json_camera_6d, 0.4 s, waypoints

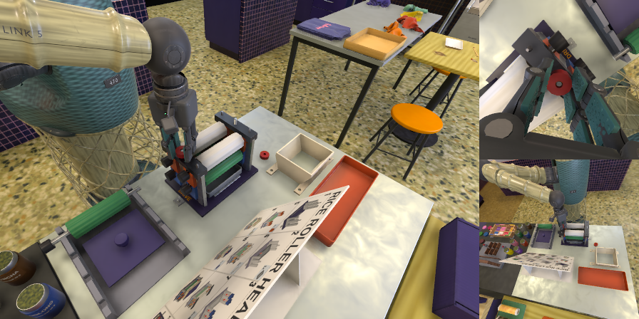R -136 -27 557, -5 68 73, -98 -18 10, 27. Base. Camera 1432, 5 -68 -73
{"arm": {"position": [-0.136, -0.027, 0.557], "rotation": [-0.196, 0.708, -0.679, -0.979, -0.176, 0.099], "gripper": 0.027}, "base": [0.000, 0.000, 0.000]}

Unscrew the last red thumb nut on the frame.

{"arm": {"position": [-0.136, -0.025, 0.558], "rotation": [0.611, 0.603, -0.512, -0.790, 0.420, -0.448], "gripper": 0.000}, "base": [0.000, 0.000, 0.000]}
